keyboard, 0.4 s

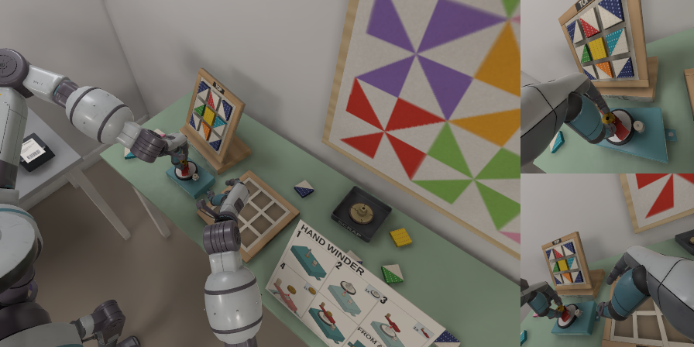R -149 919 593, -52 57 64, 78 0 62, 28, tips 21 24 153, 22 91 155, 9 54 92. L -315 996 770, 1 100 0, -18 0 -98, 11, tips 22 -36 153, 24 -80 154, 9 -53 89. Base. Camera 1099, -2 81 58, 100 2 0

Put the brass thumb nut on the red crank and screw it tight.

L> w1 e32 x11 middle 0 0 -4
